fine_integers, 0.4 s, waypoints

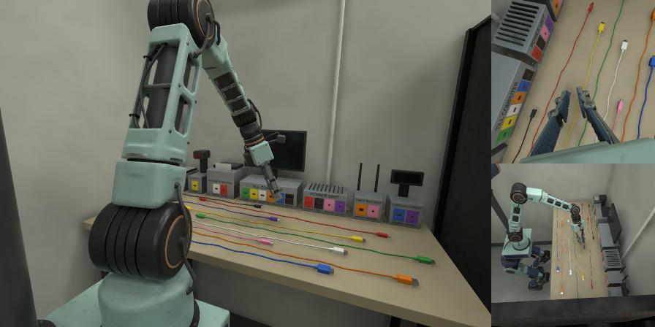R 541 -57 113, 21 -34 -92, -84 -54 0, 21. Base. Camera -218 -257 363, 91 37 -19, 38 -92 2
54096,-5741,11324,25375,-13945,5215,2075,0,0,0

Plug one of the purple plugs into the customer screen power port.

56263,-3557,8029,20031,-18870,5136,2074,2,3,0
